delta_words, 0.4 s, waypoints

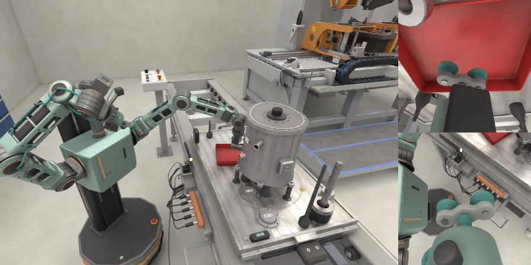R -270 408 731, 34 75 57, 91 -11 -40, 40. L 221 766 1087, 0 100 0, -93 0 36, 40. Camera 830, 0 51 86, 100 1 0

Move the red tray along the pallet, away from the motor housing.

R down 8 L down 7 tipaway 0
